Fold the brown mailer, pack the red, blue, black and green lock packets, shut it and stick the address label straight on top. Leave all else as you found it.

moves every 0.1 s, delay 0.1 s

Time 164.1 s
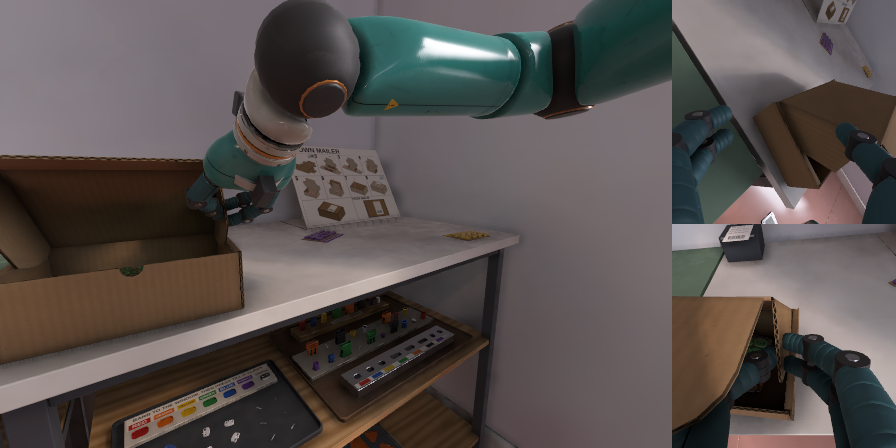C510 R465509343448553567580503560000t500491645i512505645m488505646e564470333 L395506323551553568580441487092t500556646i512447647m488446647e370458208

L516507539498515486500
L524507534499511490500
L529507527499507494500
L531505524499505496500
L531506522499504497500
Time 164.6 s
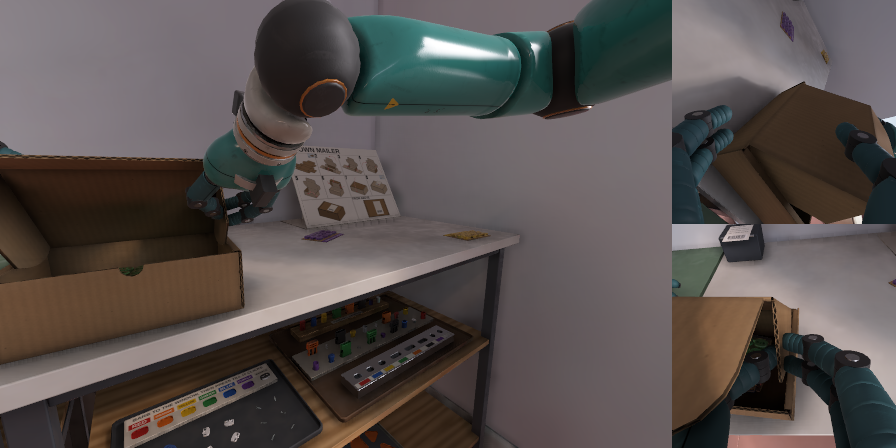C510 R465509343448553567580503560000t500491645i512505645m488505646e564470333 L408509340575542552561426472092t500556646i512447647m488446647e379473236

L529508517499503498500
L526510509500502498500
L521512501e501503501
L516512496e497501496
L508506497e497501496
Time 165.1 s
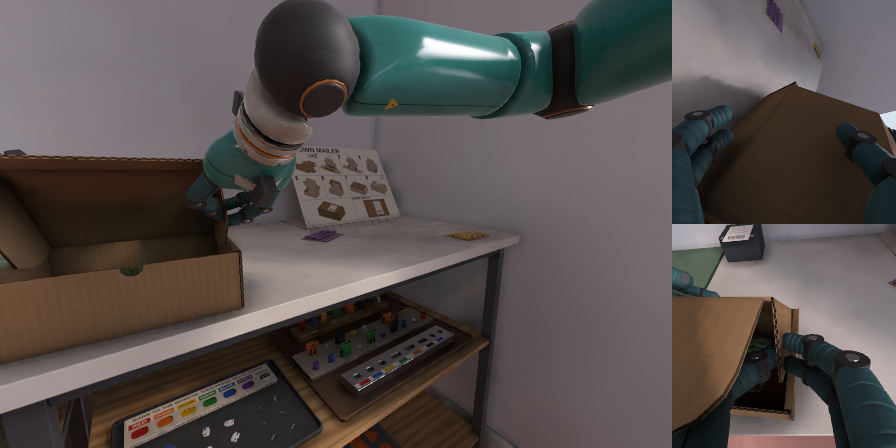C510 R465509343448553567580503560000t500491645i512505645m488505646e564470333 L422514345578540548557424470092t500556646i512447647m488446647e385477245

Le499502498
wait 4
Rt500510495i500494497m500492496
Rt500499500i500499500m500499500
Rt500499500i500501500m500501500 Lm500501499
Rt500498500i500503500m500503500
Rt500497500i500504500m500504500
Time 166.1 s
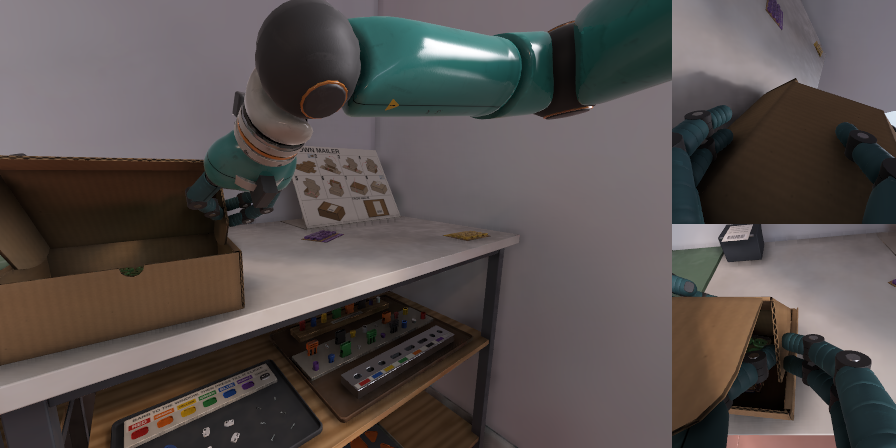C510 R465509343448553567580503560000t500488645i512506645m488506646e564470333 L423515345578540548557424470092t500555646i512447647m488446647e384477244

Rt500493500i500509501m500510500 L500501500
R500500500t500495500i500509501m500510500
Rm500507500
Lm500499501
hold
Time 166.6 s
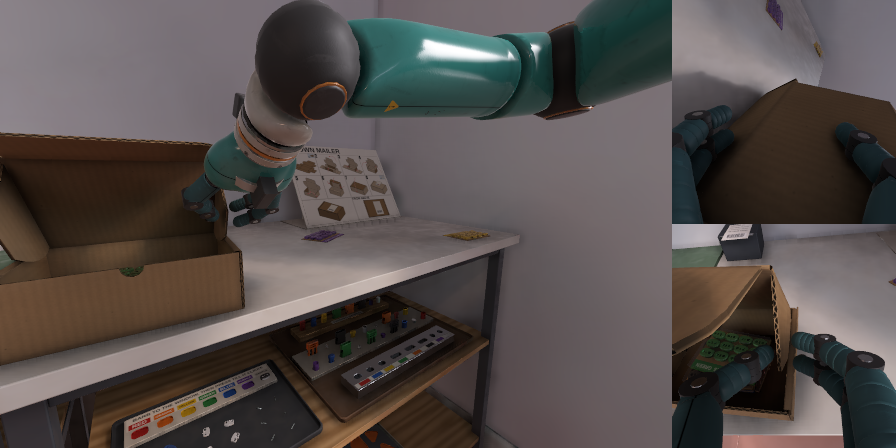C510 R465510343448553567580503560016t500482645i512515646m488516646e564470333 L423515345578540548557424470092t500555646i512447647m488447646e384477244

R503497497t500498500i500503500m500502500
R507493492e504491500 Lt500499500
R510490488t500498500
R511489486
R517492496499504500500
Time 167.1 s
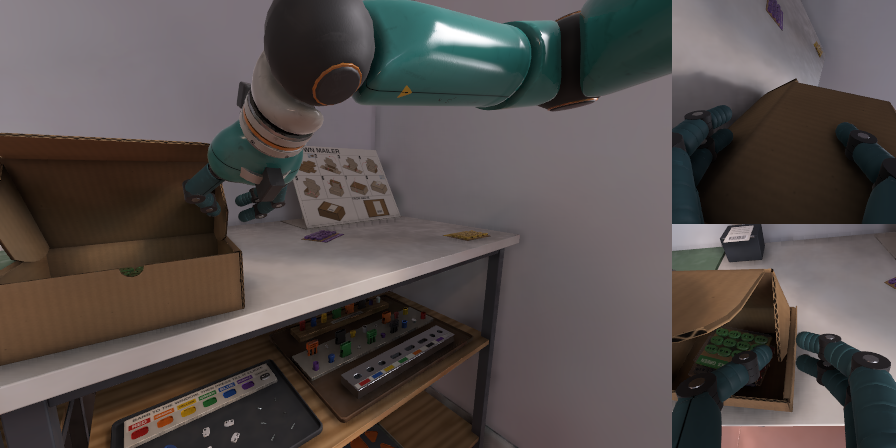C510 R468507340448553567580503560021t500481645i512519646m488518646e565468332 L423515345578540548557424470092t500556645i512447647m488446647e384477244

R528498513498510499500
R531495518491508497500t500505500i500496500m500495500
R525484511481500495500 L501501499500501501500
R516474502474494495500t500505500i500496500 L501501499501501502500
R508471495471491496500t500505500i500496500m500495500 L500502499502502502500t500498500
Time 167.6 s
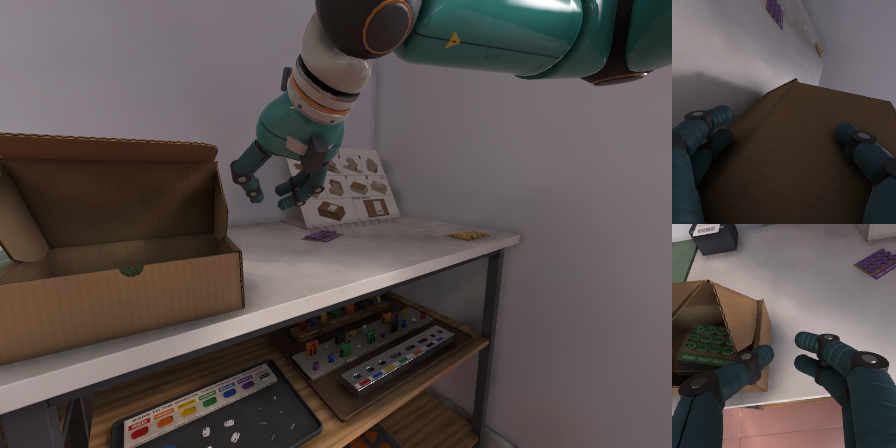C510 R481502343455565562585508553016t500483645i512517646m488516647e578460329 L423516345578540548557424470092t500556645i512447647m488446647e384477244

R501471491471490497500t500504500i500496500m500496500e511485493 L500502499
R484475484471491495500i500496500e480497507 L500502499501502502500
R465480476471492493500t500503499i500498499m500498499e451501518 L500502499502502503500
R452485470473495491500t500501500i500499500m500499500e435498517 L499502499502502502500
R448489469475497491500t500503499i500498499m500498499 L499503499502502502500
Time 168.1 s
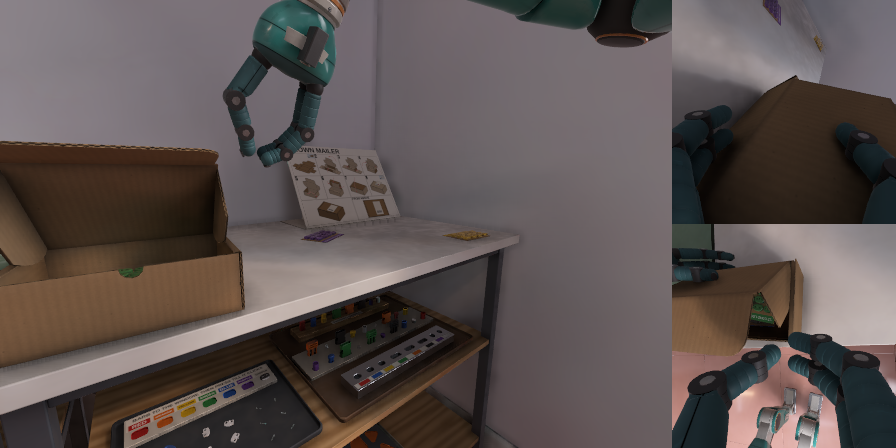C510 R476489335455589512577532555005t500489645i512512646m488511646e574453329 L424516344578541546559427466092t500556645i512447647m488446647e384477244

R447496469481498493500t500507497i500495498m500494498 L500503498502502502500
R448503470488499495500t500511495i500492497m500491497 L500502498502502502500
R454508472494499498500t500498501i500502501m500502501 L500501499501501502500
R463509478t500493503i500503502m500504502
R478507487 Lt500497501
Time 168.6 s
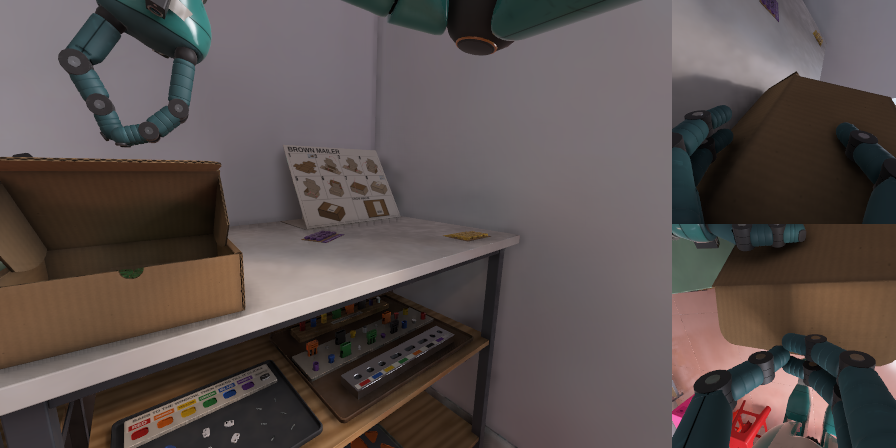C510 R448488318466592481579539547000t500496643i512507644m488506645e540454331 L424517344579542545559429463092t500556645i512447647m488446647e385477245

R492502496
R499500500
hold
hold
Lt500498500
hold
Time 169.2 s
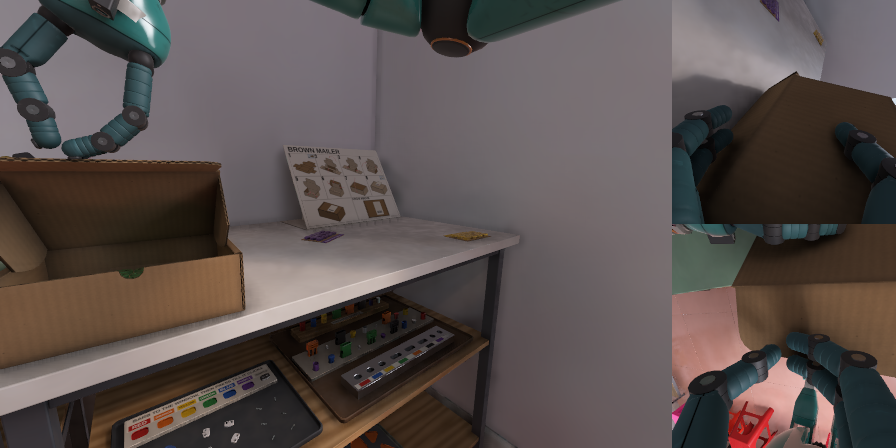C510 R442489314465592481579540547004t500489645i512510646m488509646e534454330 L424517344579542545560429463092t500555646i512447647m488446647e385477245

R501500501
hold
hold
hold
R497508500500501500500
R496515500
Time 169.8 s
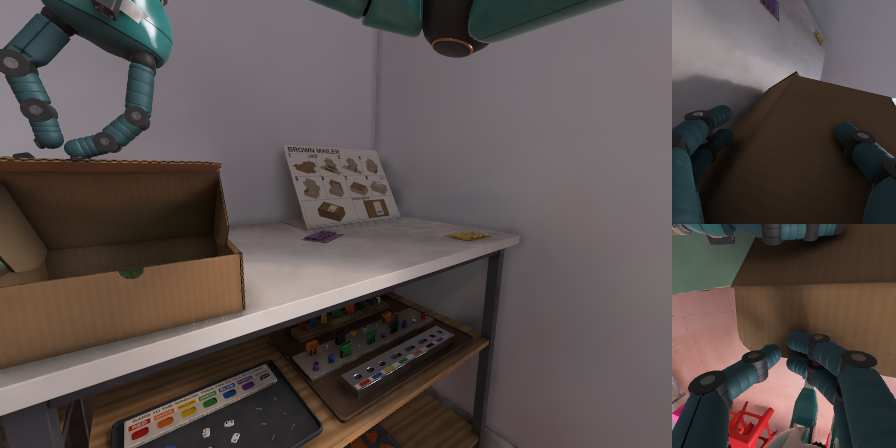C510 R442490315465592481579540547004t500489645i512510646m488509646e534454330 L424517344579542545560429463092t500555646i512447647m488446647e385477245

R498518497506498499500 L499502499t500498500
R502519495513495498500
R502520495517493498500i500501501 L499500499
R502521496519494500500e499494499 L500499499
R501521499519495501500 L500500499501501501500t500501500
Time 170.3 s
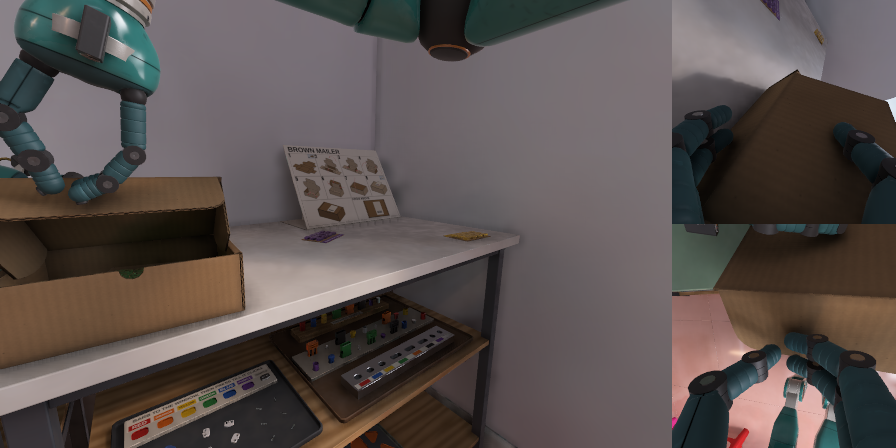C510 R442500313468595498576527559003t500489645i512508646m488509647e533455330 L424517343578543545560429462090t500553646i512447647m488446647e384477244

R499520502518496502500 L500500498t500502500
R496519506518497501500i500504502 L500500499501501502500
R494517509517499500500i500505503 L501501499502501502500
R492513512510501500500i500506503 L501501499502501502500
R492509513503501500500i500507503 Lm500501500
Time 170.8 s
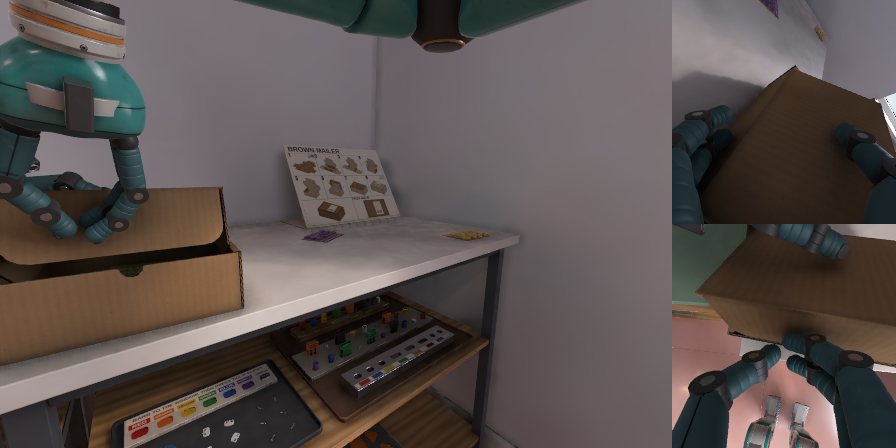C510 R440509316466590527572507569002t500489645i512507645m488509647e529454329 L424517342578544544561432459092t500555646i512447647m488445647e384477244

R496509509i500507503 L501502499501501502500
R499509503i500507503 L502502498502503504500m500503500
R501509499 L503503497503503506500
R502509497 L503504496504504507500m500503500
R504509495i500506502 L503505496504505510500m500503500
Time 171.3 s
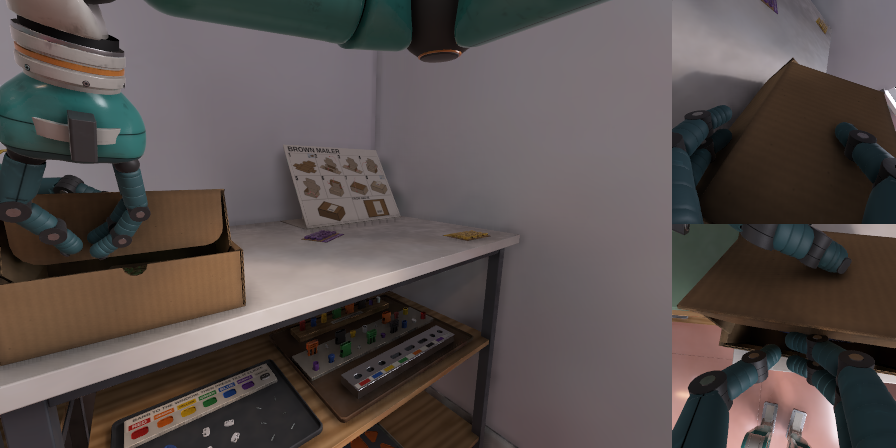C510 R439513317466590528573506569004t500489645i512510647m488509647e528456329 L424518342576548544564439454092t500555646i512447647m488445646e383476243

R505507494 L503506495504506512500
R505503494 L503506495503506512500
R504500494i500503500 L503506496502506511500m500501500
R503499495 L503505496501505510500m500499500
R504497496i500501500 L503506496501505510500
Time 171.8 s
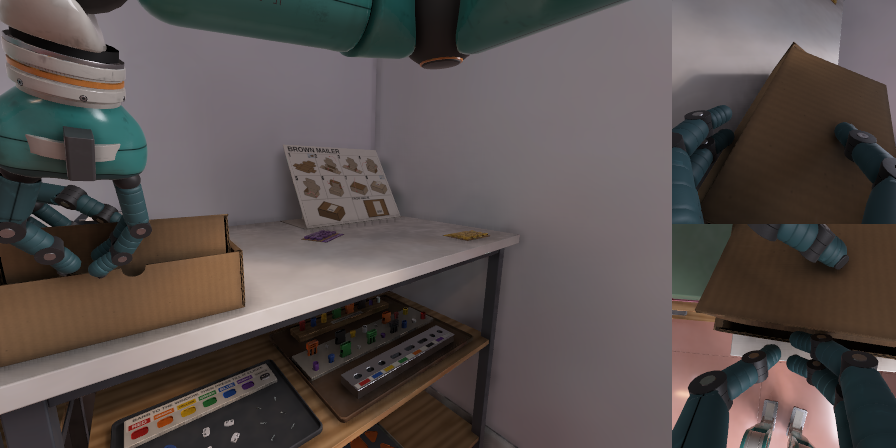C510 R442516313466590528573506569006t500489645i512513648m488509647e528458329 L425519340570559540570454445091t500555646i512447647m488447646e383472243

R513490499i500499500 L503506497500505513500
R524483504 L503506497499506515500
R535484516i500497499e539489507 L503504498498506517500
R541487529i500497499e552490507 L504505498496506519500
R543488535499500500500e558491504 L504504500494506520500
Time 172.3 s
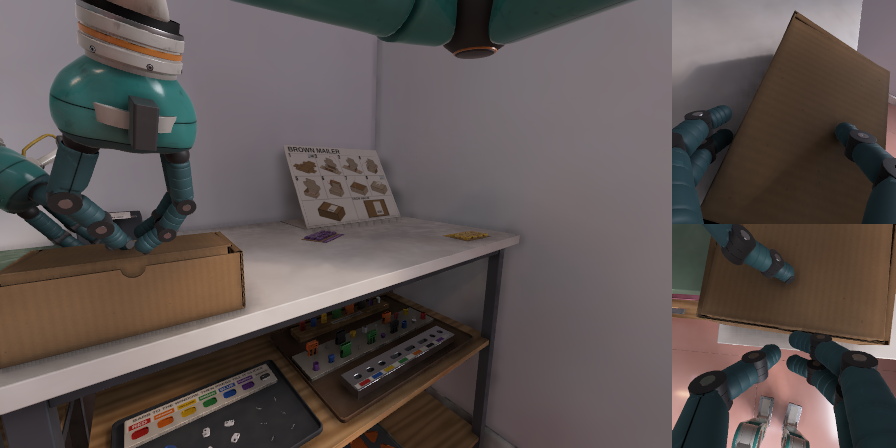C510 R454510317466590529573506568005t500489645i512512647m488509647e539455331 L426522339556576532574471439092t500555646i512447647m488446646e385465246

R541489534 L503505500493505518500
R536490529 L501503500496503512500e512485510
R528493522 L499503499
R514496513 L494492499
L488479499t500499500
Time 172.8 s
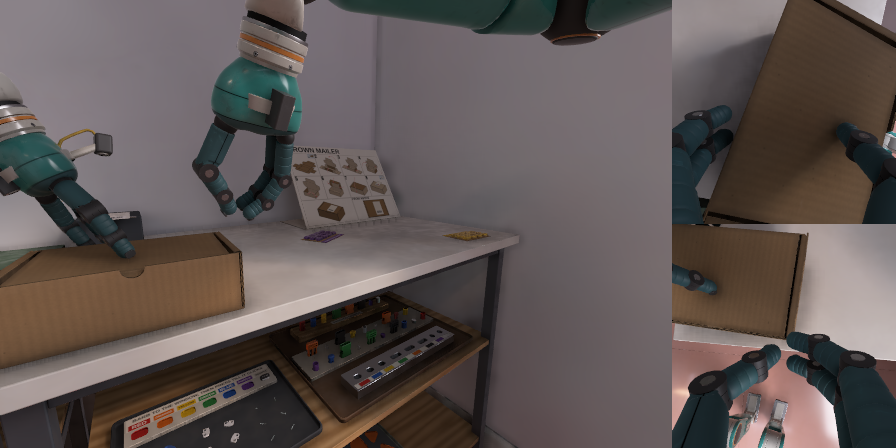C510 R473505333466590528573506568004t500489645i512511647m488509647e565451331 L427522338541589522575482436093t500556645i512447647m488446646e392456253

L487470501
R500500499 L489473501
L495484501
hold
L500499500
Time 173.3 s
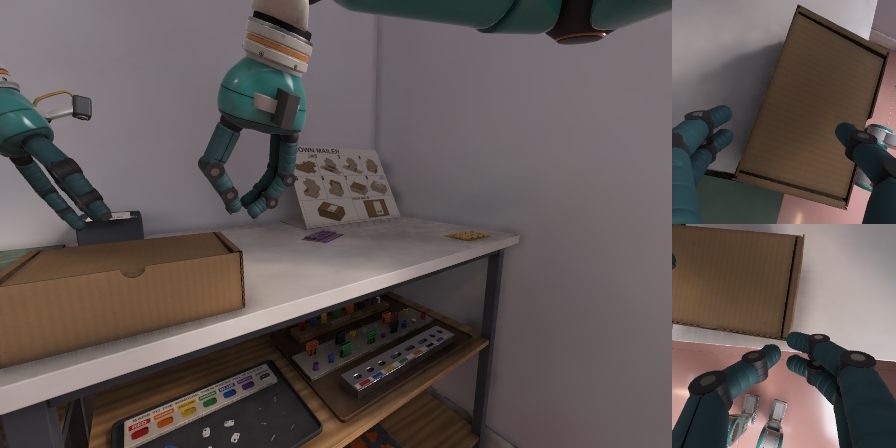C510 R473505333466590528573506568004t500489645i512510647m488509647e567451331 L422511339540589523575483436092t500555645i512447647m488446646e391452251

L500500500
L500500500
B501502501
B501506501
B502510502
B503515504
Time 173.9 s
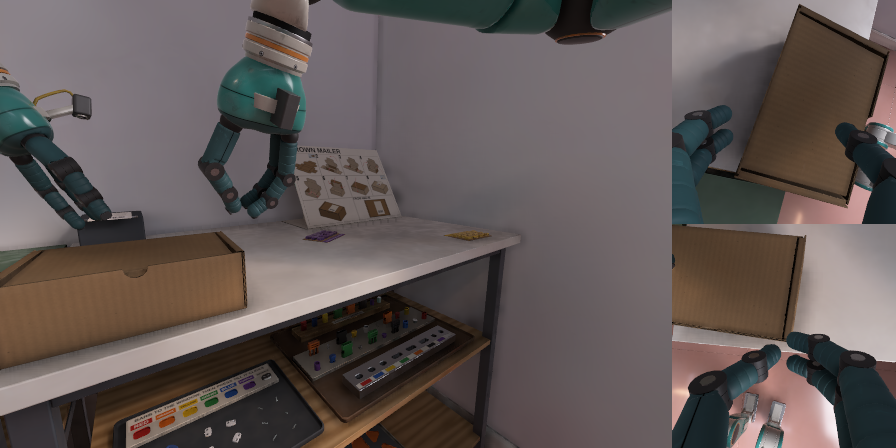C510 R473505333466590528573506568004t500489645i512510647m488509647e566451330 L421510339540589523575483436092t500555645i512447647m488446646e391451251

B504519505
B505522506
B505525506
B505529507
B506532508
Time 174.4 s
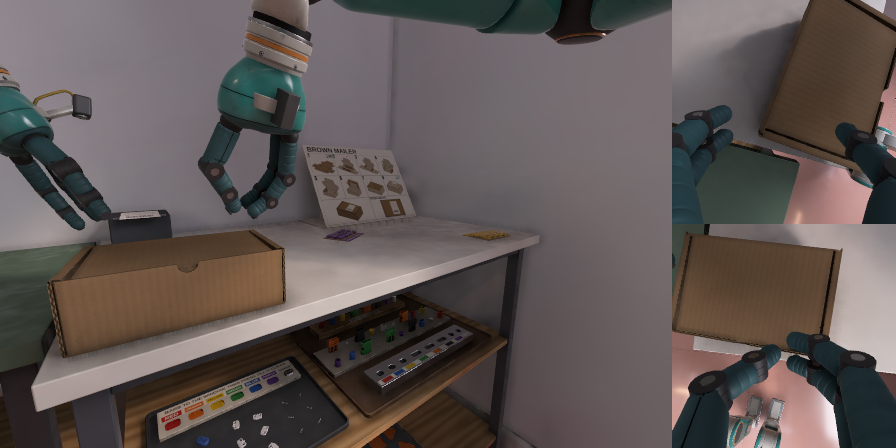C510 R473505333466590528573506568004t500489645i512510647m488509647e567451330 L421510339540589523575483436092t500555645i512447647m488446646e391451251

B507533508
B507535509
B507536509
B507537509
B507537509
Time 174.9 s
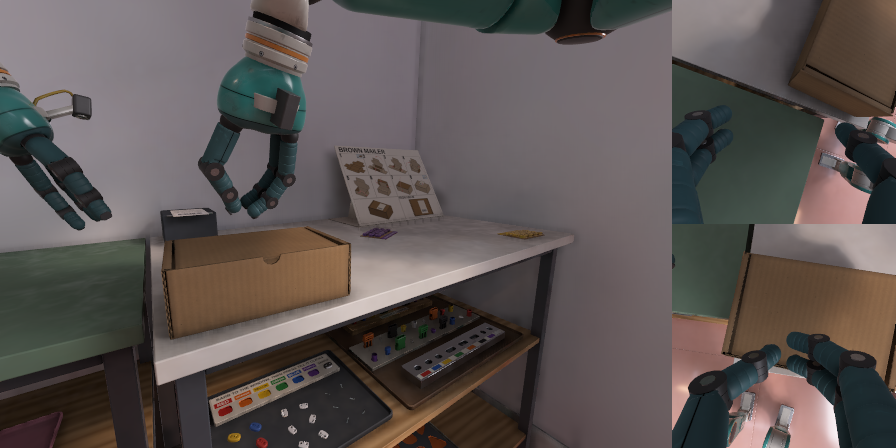C510 R473505333466590528573506568004t500489645i512510647m488509647e567451330 L422510339540589523575483436092t500555645i512447647m488446646e391451251

B507537510
B507537509
B507535509
B507533508
B506532508
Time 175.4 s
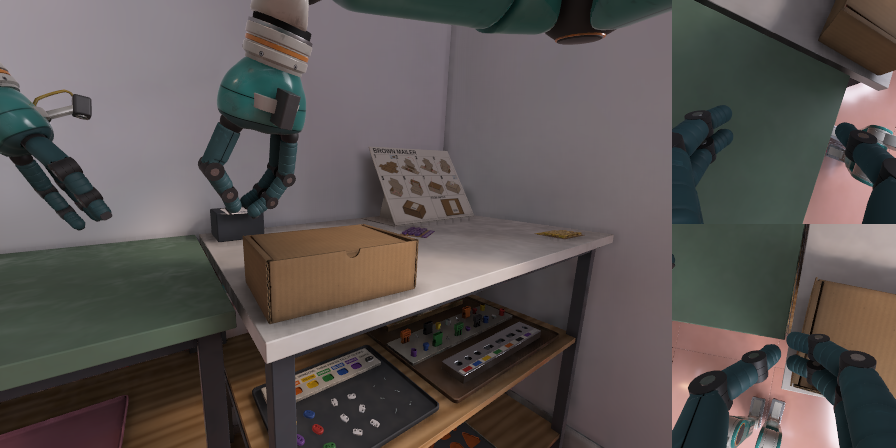C510 R473505333466590528573506568004t500489645i512510647m488509647e567451331 L422510339540589523575483436092t500555645i512447647m488446646e391451251

B506530507
B505526507
B504523506
B504519505
B503515504
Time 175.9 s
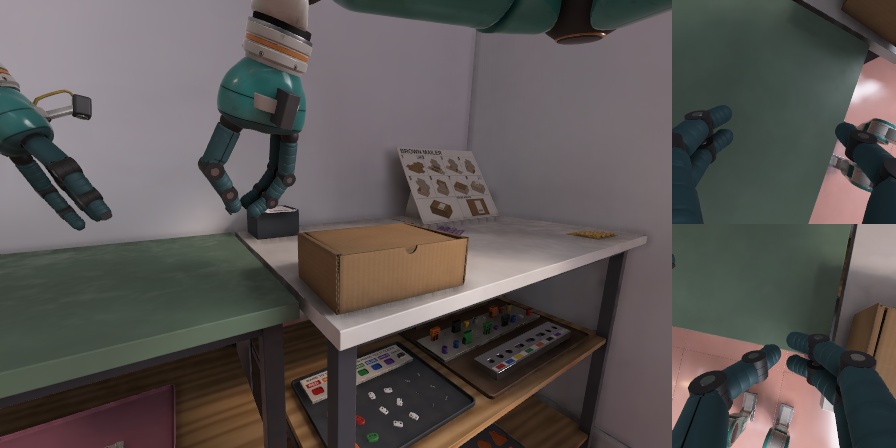C510 R473505333466590528573506568004t500489645i512510647m488509647e567451331 L422511339540589523575483436092t500555645i512447647m488446646e391451251

B502511503
B502507502
hold
hold
hold
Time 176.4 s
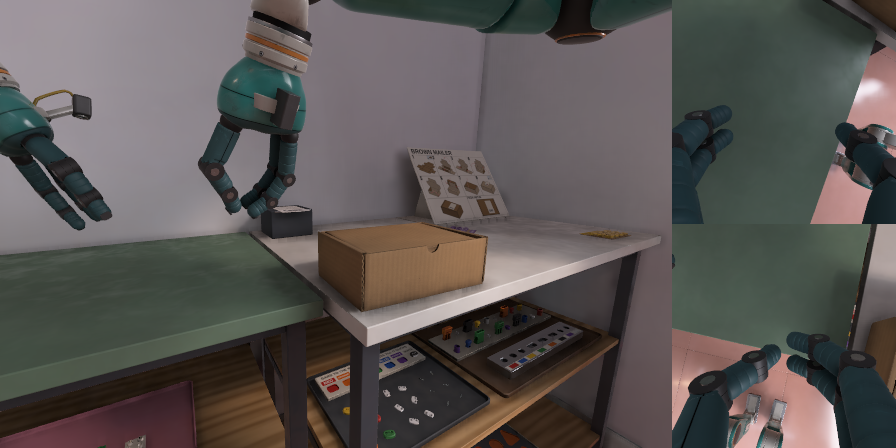C510 R473505333466590528573506568004t500489645i512510647m488509647e567451331 L422510339540589523575483436092t500555645i512447647m488446646e391451251

hold
hold
hold
hold
R501503518500510504500t500497500i500503500m500504500
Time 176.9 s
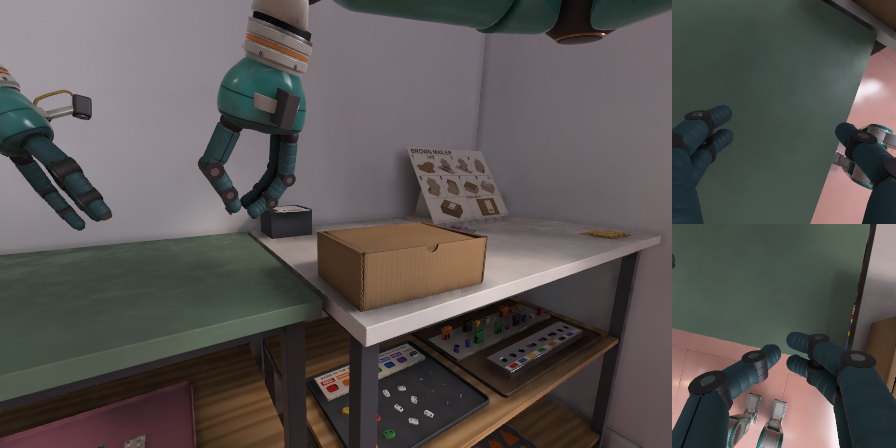C510 R473505333466590528573506568004t500489645i512510647m488509647e567451331 L422510339540589523575483436092t500555645i512447647m488446646e391451251

R502507537500520509500t500488500i500511500m500512500
R503510548499525513500t500486500i500514500m500515500
R504509553499527515500
R504509555499528516500
R503510554499527518500e506514500
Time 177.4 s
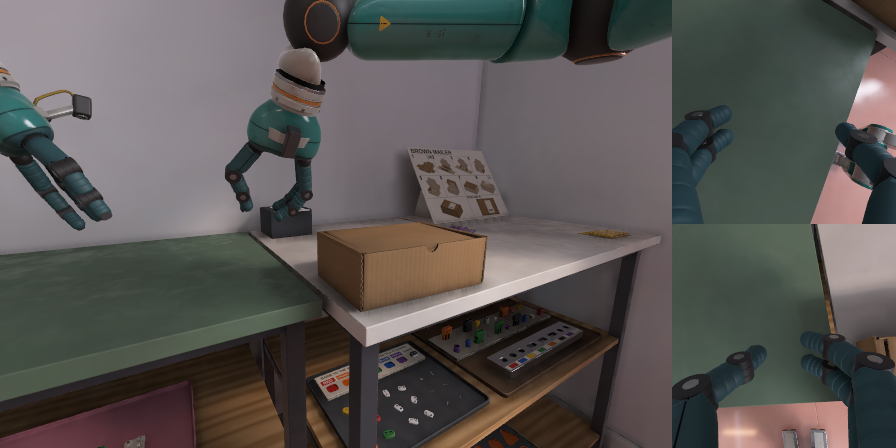C510 R475509356463583542591524534031t500475645i512523647m488523647e571456330 L422510339540589523575483436092t500555645i512447647m488446646e391451251

R503510555499526519500e505514500
R503510555498526519500e501517501
R503510554498525521500e500519501
R502510554498524522500e498520501
R503509555498523522500
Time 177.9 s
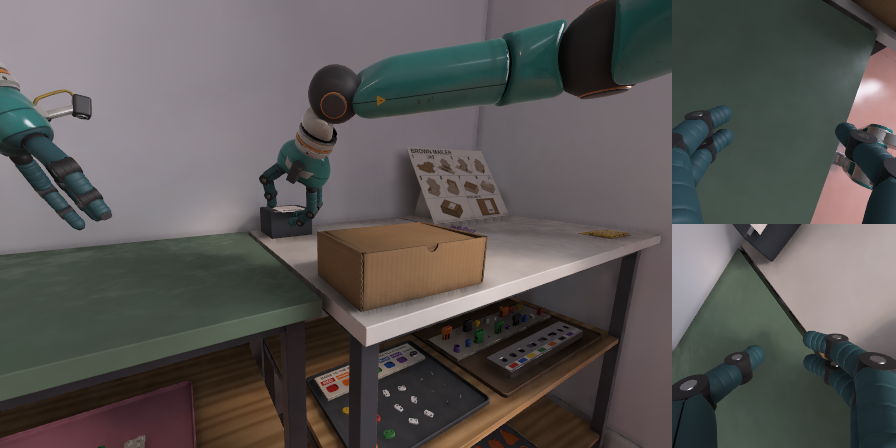C510 R478515387459570558581557488034t500474645i512525647m488525647e573465331 L422510339540589523575483436092t500555645i512447647m488446646e391451251

R502509555498522523500
R502510555498521524500
R502509553498520525500
R501507547498517522500
R500506538499513518500
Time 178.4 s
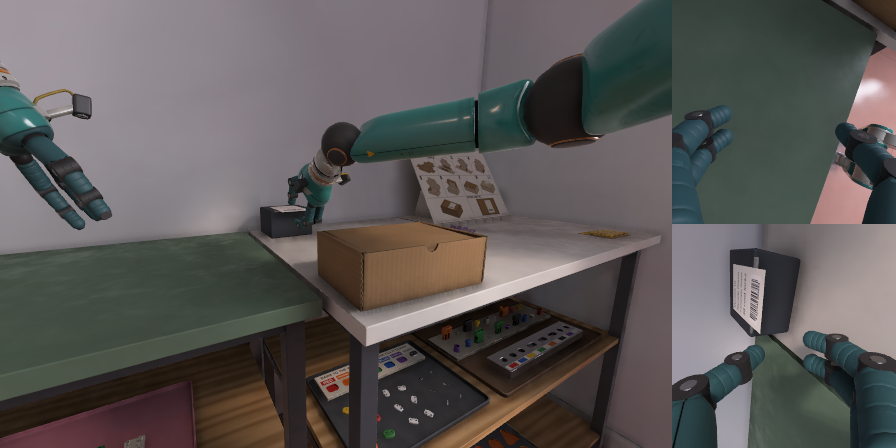C510 R480520417458555572539583460034t500474645i512525647m488525647e566478332 L422510339540589523575483436092t500555645i512447647m488446646e391451251

R500503521500507511500
R499501506
hold
hold
hold
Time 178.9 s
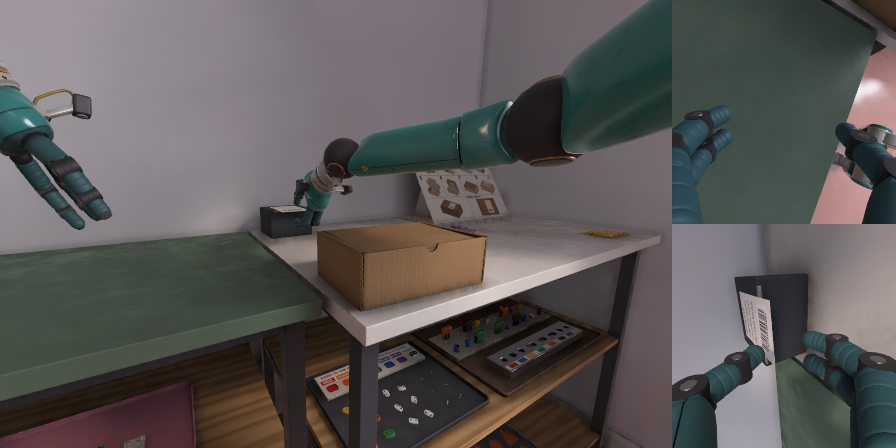C510 R481521425458550576524587456034t500474645i512525647m488525647e561484331 L421510339540589523575483436092t500555645i512447647m488446646e391451251

hold
hold
R499500499
hold
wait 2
R495501511500502500500
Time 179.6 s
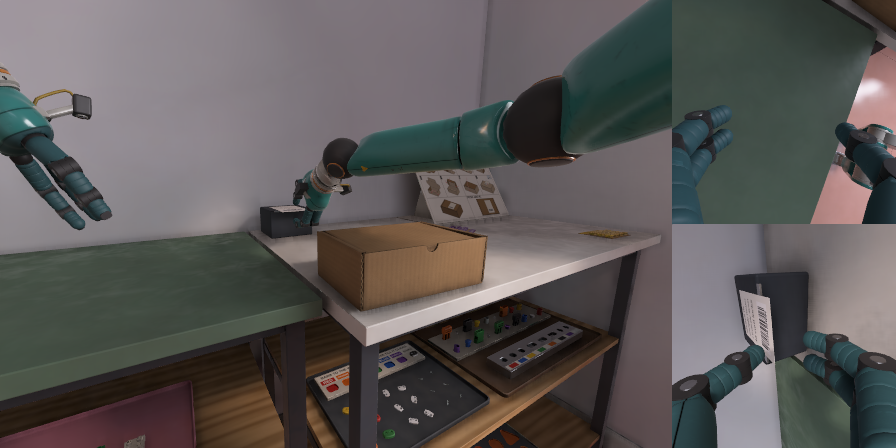C510 R480521424458550576524587456034t500474645i512525647m488525647e561484331 L422510339540589523575483436092t500555645i512447647m488446646e391451251

R490501521500503500500e470496502
R488500523
R490498520
R494499511
hold
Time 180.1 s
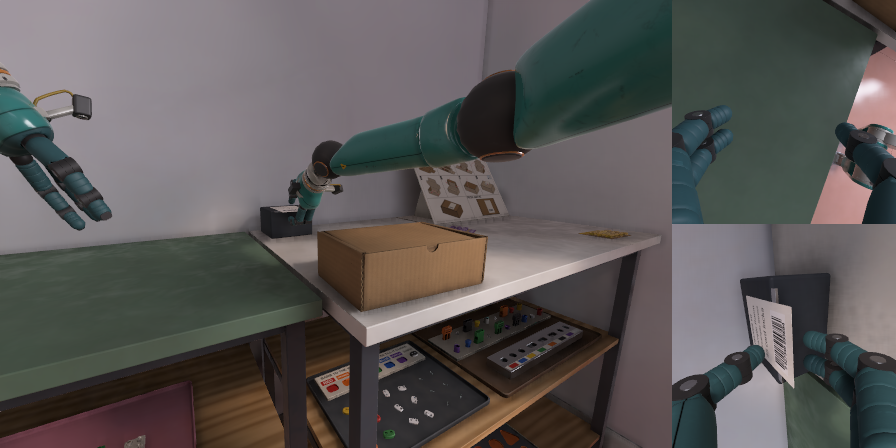C510 R476522434460550576523586455034t500474645i512525647m488525647e547482332 L422511339540589523575483436092t500555645i512447647m488446646e391451251

hold
Rt500504500i500495500m500496500
Rt500505500i500494500m500495500
Rt500505500i500494500m500495500
Rt500505500i500494500m500495500
Rt500505500i500494500m500495500
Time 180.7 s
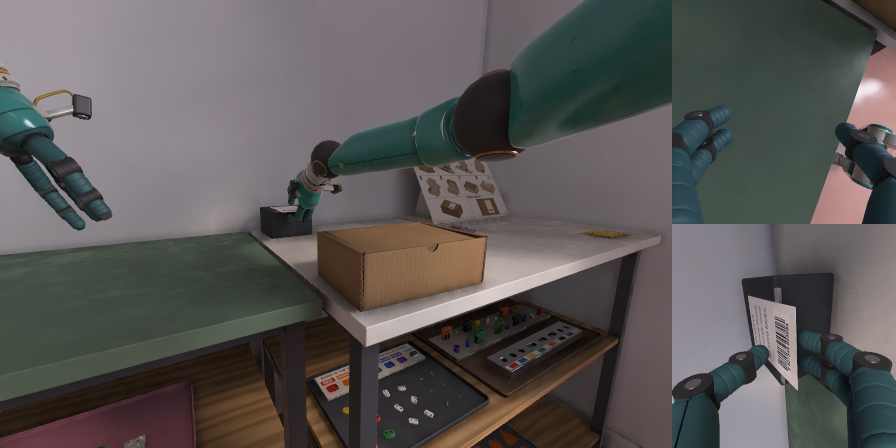C510 R476522434460550577523586455025t500478645i512520647m488521647e546482332 L422510339540589523575483436092t500555645i512447647m488446646e391451251

Rt500505500i500494500m500495500
Rt500505500i500494500m500495500
Rt500505500i500494500m500495500
Rt500505500i500494500m500495500
Rt500505500i500494499m500495500
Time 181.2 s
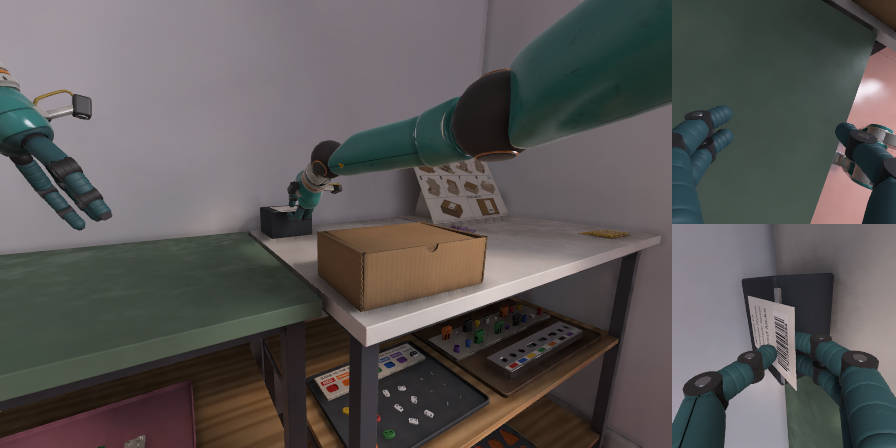C510 R476522434460550577523586455010t500486645i512511647m488514647e546482332 L422510339540589523575483436092t500555645i512447647m488446646e391451251

Rt500505500i500494499m500495500
Rt500505500m500495500
Rt500500499m500495500
Rt500503498m500498499
Rt500507496i500494497m500497497
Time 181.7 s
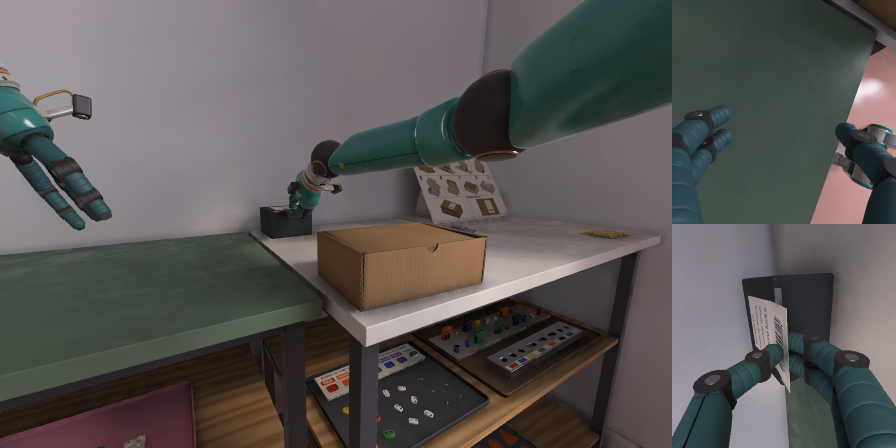C510 R476521434460550577523586455000t500491646i512507647m488507647e546482332 L422510339540589523575483436092t500555645i512447647m488446646e391451251

Rt500511495i500492496m500495496
hold
Rm500496499
hold
R502500497m500495498
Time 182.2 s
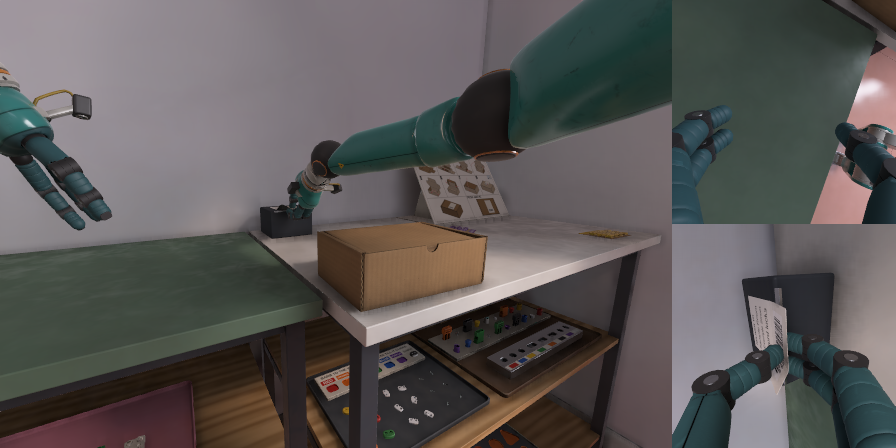C510 R476521434460550577523587456000t500492645i512505646m488505645e546482332 L422510339540589523575483436092t500555645i512447647m488446646e391451251

R505498494
R508495489
R509491486t500508497i500495498m500496498
R509486485t500506498i500496499m500497499
R509481484
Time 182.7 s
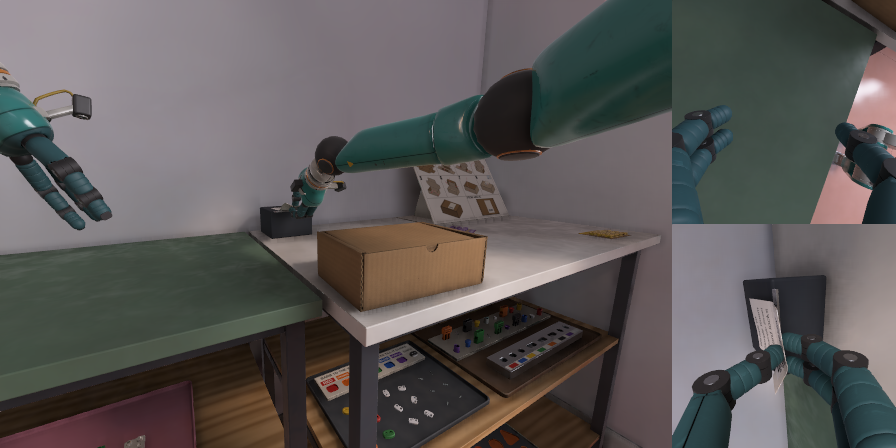C510 R478519430460550577523587456000t500492645i512504646m488506646e554482332 L422510339540589523575483436092t500555645i512447647m488446646e391451251

R509474482i500496498
R508467482m500496498
R498470476499497499500
R482484462497493497500e508486500
R471495453497490496500e503490500 L496499500497493501500t500492500i500508500m500509500
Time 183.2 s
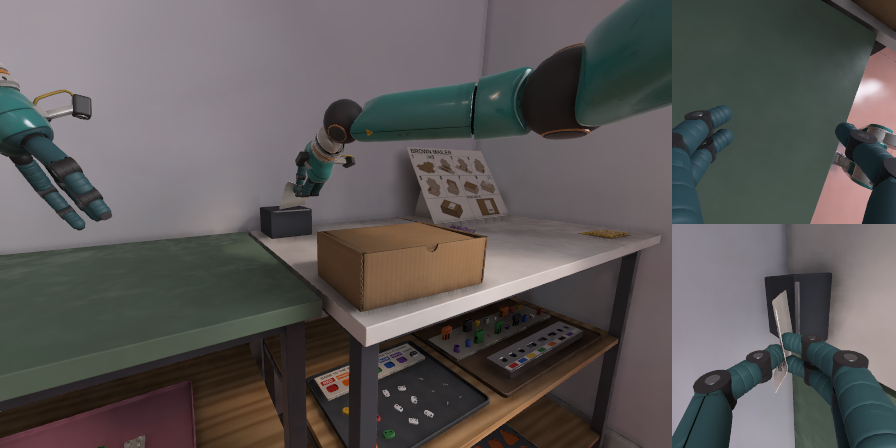C510 R481504419459550576524586456000t500492645i512505646m488506646e566475332 L422510339540589523575483436092t500555645i512447647m488446646e391451251

R468497450497489496500 L489496499491482504500t500488500i500511500m500513500
R468497451496489496500 L485493499488474506500i500511500m500512500
R467498451496489496500 L485493499488471507500t500493500i500512500m500512500
R467497451497488496500 L484494499490469507500t500496500i500512500m500512500
R467497451497488497500e485494502 L483494499491469507500t500496500i500512500m500512500
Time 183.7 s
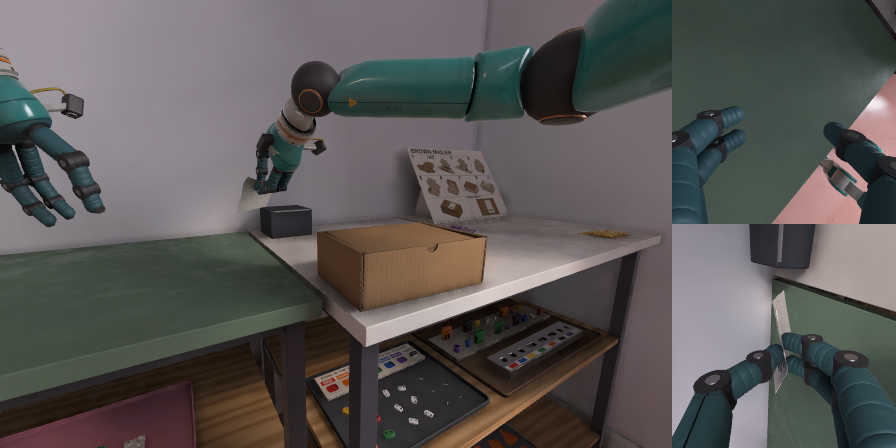C510 R463502393449558563539581457000t500492645i512505646m488507646e564472332 L416508338526595520593482468068t500544645i512459647m488459646e394445252

R467497450496489497500 L484494499492469508500t500492500i500511500m500511500
R468498451497489496500 L484494499494469508500t500488500i500505500m500505500
R468497452497489496500 L484494499496469508500t500488500i500505500m500504500e513484504
R467497451496489496500 L484494499497468508500t500498499i500504499m500503499
R467497451497489496500 L484493499499468509500t500493498i500509498m500509498
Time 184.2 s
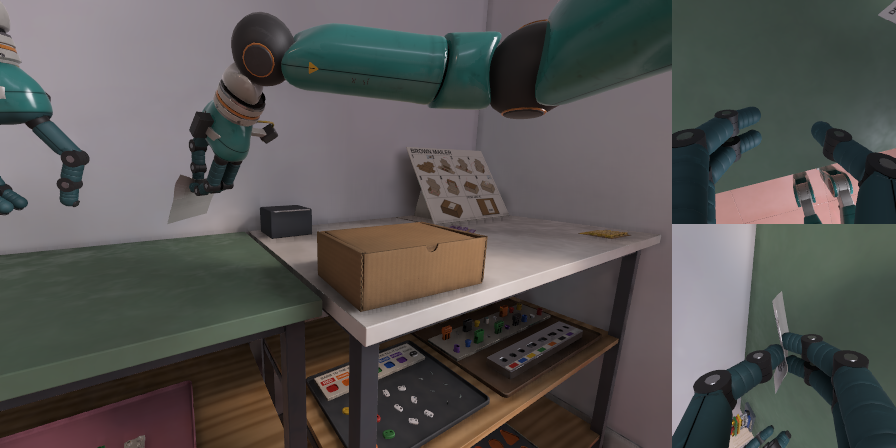C510 R445501365441565548553576462000t500492645i512505646m488507646e553470333 L406505338501599515596495528042t500531646i512472647m488472647e400437254

R467498451497488496500e467494497 L484494499500469509500t500498500i500502500m500501500
R467497452497489496500e468492496 L484494499501469509500t500490499i500505499m500504500
R467496452497489496500 L484495499503469510500t500500501i500496501m500497501
R470498456497490497500 L484495499504469511500t500501501m500497501
R475497464497492498500 L484494499506470511500
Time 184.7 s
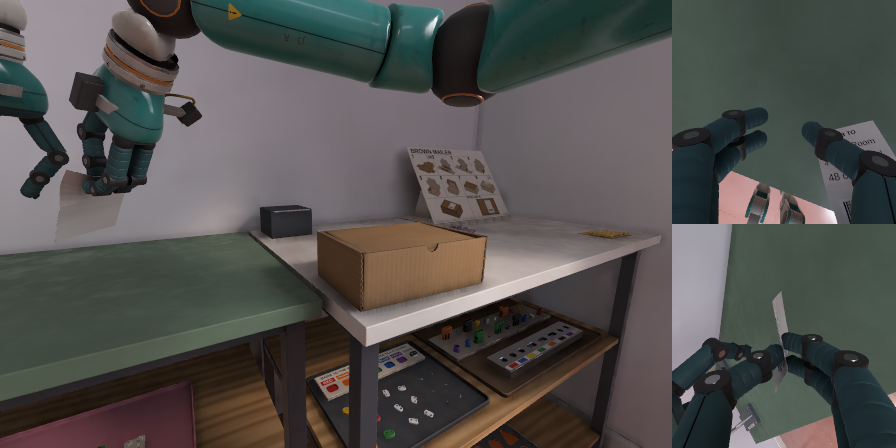C510 R426499338438572530566569471000t500492645i512505646m488507646e535467331 L396502337476597509563508577029t500524644i512478646m488477646e408432258

R484499475498494498500 L488496499505477508500
R493499489 L494498500503489504500
hold
hold
hold
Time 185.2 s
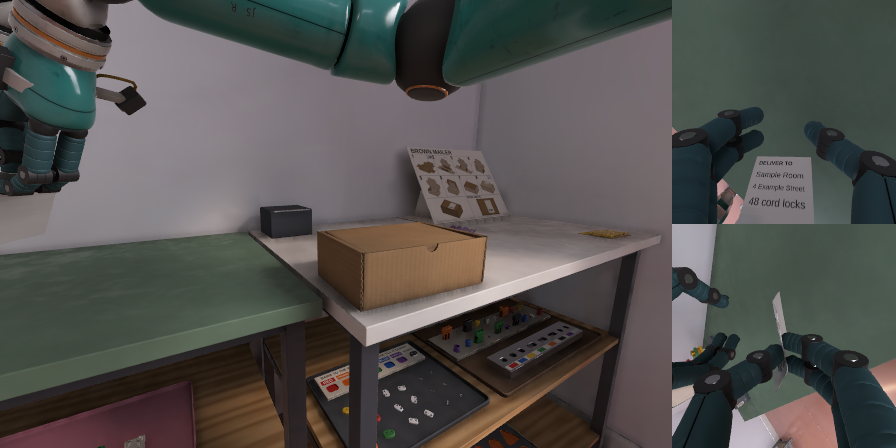C510 R418498326437574523570567475000t500492645i512505646m488507646e526466329 L391500337462592506534508594036t500527646i512474647m488474647e412431260

hold
hold
R501500501
hold
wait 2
B500500497
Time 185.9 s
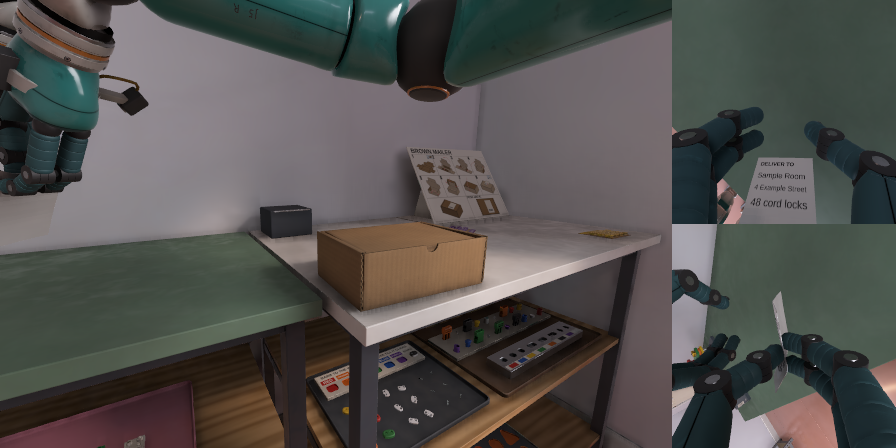C510 R418498327437574523570567475000t500492645i512505646m488507646e527466329 L391500337462592506534508594036t500527646i512474647m488474647e412431260

B500500490
B500500479
B500500467
B500500456
B501500447
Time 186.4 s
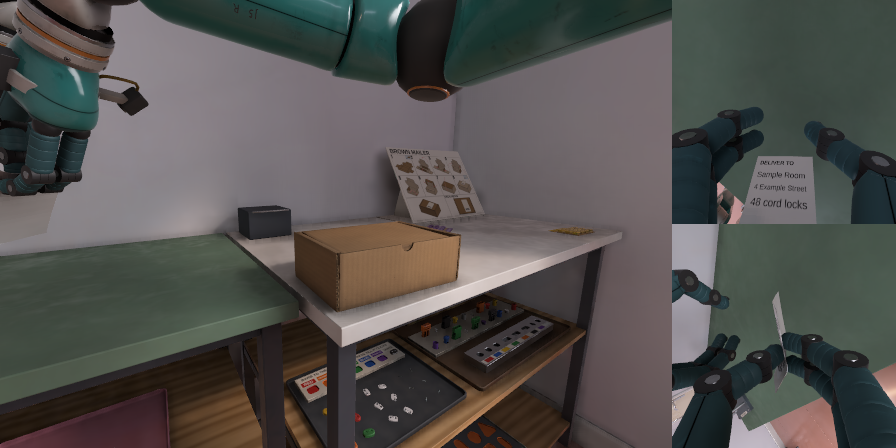C510 R418498327437574523570567475000t500492645i512505646m488507646e525466329 L391500337462592506534508594036t500527646i512474647m488474647e411431258

B501500439
B501499432
B500499428
B500500425
B501500423
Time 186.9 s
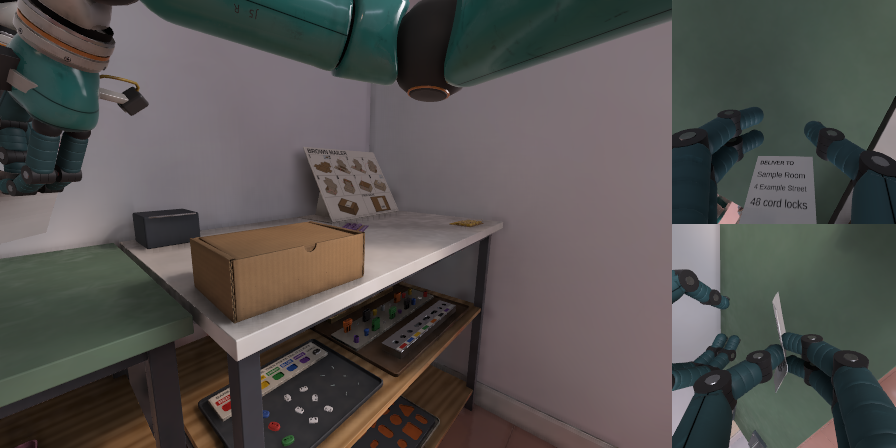C510 R418498327437574523570567474000t500492645i512505646m488507646e523466329 L391500337462592505534508594036t500527646i512474647m488474647e410431257

Rt500505498m500495498 B501500423
B501500425
B500500429
B500500434
B500500440
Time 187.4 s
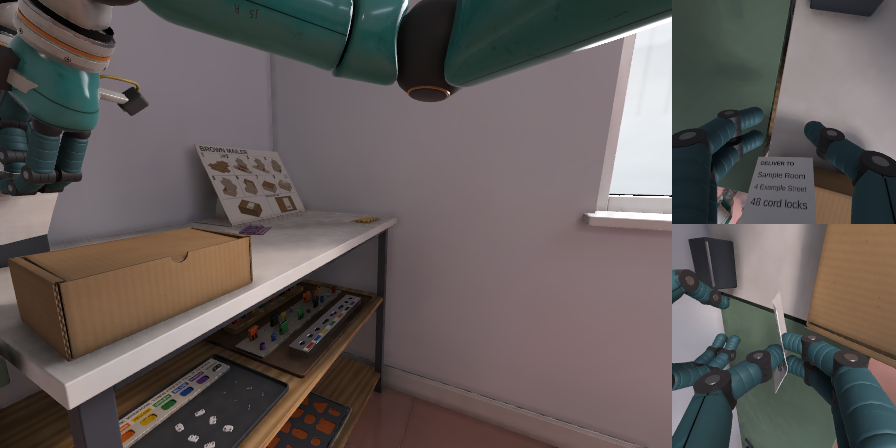C510 R418498327437574523570567474000t500492645i512505646m488506646e524466329 L391500337462592505534509594036t500527646i512474647m488474647e410431257

B501500449
B501500458
B500500469
B500500480
B500500491
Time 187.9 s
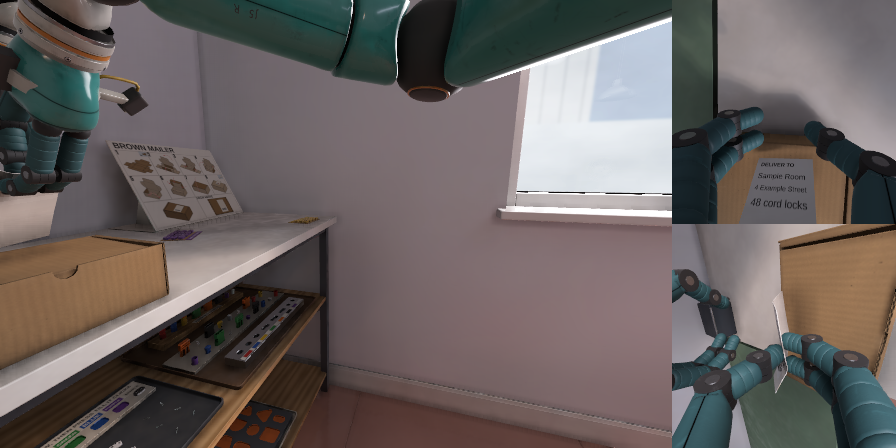C510 R418498327437574523570567474000t500492645i512505646m488506646e526466329 L391500337462592505534509594036t500527646i512474647m488474647e411431259

hold
hold
hold
hold
R496505500495505502500
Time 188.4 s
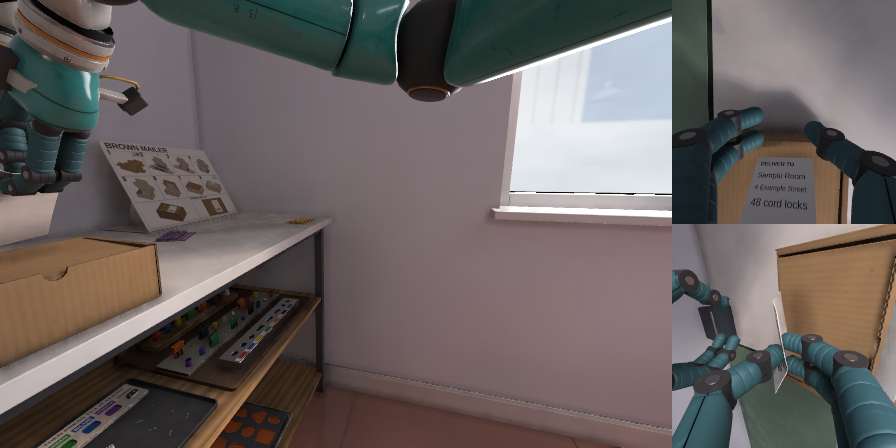C510 R418498327437574523570567475000t500492645i512505646m488506646e527466329 L391500337462592506534508594036t500527646i512474647m488474647e412431260

R494511500491509503500
R499515499494506503500
R506515497499502503500
R511517496501500503500
R511517496501500504500
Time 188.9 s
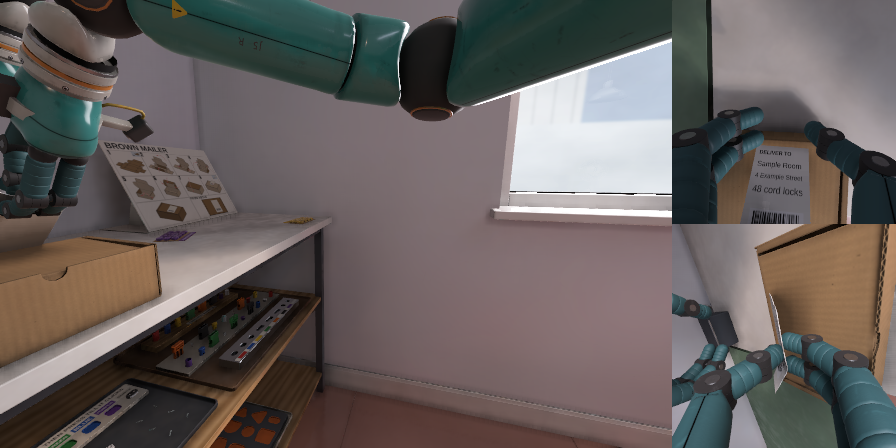C510 R418505326435573523564568464000t500492645i512505646m488506646e527471329 L391500337462592506534508594036t500527646i512474647m488474647e412431260

R509518497501500503500
R507517497501500503500
R504510499
hold
R500500500
